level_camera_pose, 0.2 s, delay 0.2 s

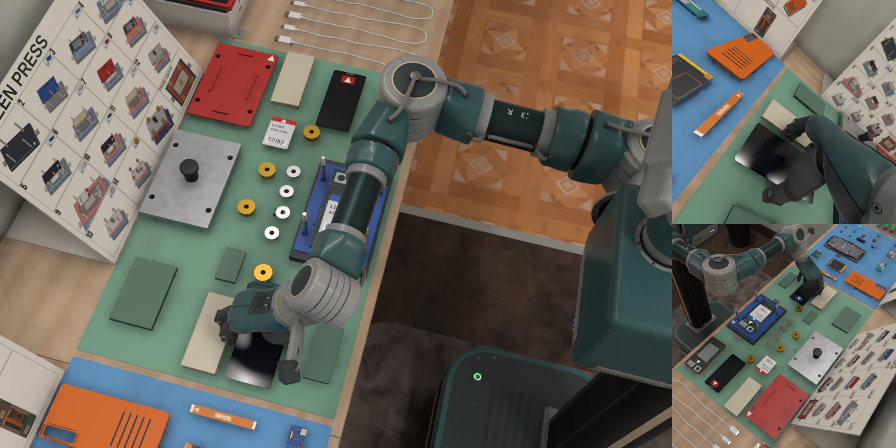R -90 1025 378, 6 100 -1, -96 6 26, 83, tips 15 -2 125, 24 95 125, 6 95 125, -10 40 66, -22 39 59. Base. Camera 1051, 2 87 49, 100 -2 0
R478756344506600499404506526083t500500500i500500500m500500500r500500500l500500500 B500500500

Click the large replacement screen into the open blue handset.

R475756345506600499404506526083l500499500
